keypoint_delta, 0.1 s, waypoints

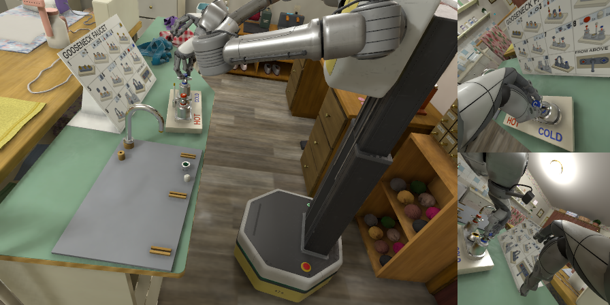R -132 448 1217, -40 79 -47, -52 -62 -59, 104, tips 9 -10 133, 25 112 135, 6 113 135, -11 113 131. L -111 507 1029, 0 100 0, 75 0 66, 13, tips 16 -34 135, 26 -63 136, 6 -65 135, -12 -47 60. Base. Camera 1479, 8 66 75, 99 -12 0

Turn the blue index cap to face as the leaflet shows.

R500500500t500500500i500500500m500500500r500500500 L500500501504500501496500496t500502499i500499500m500497500r501501500 B500501500
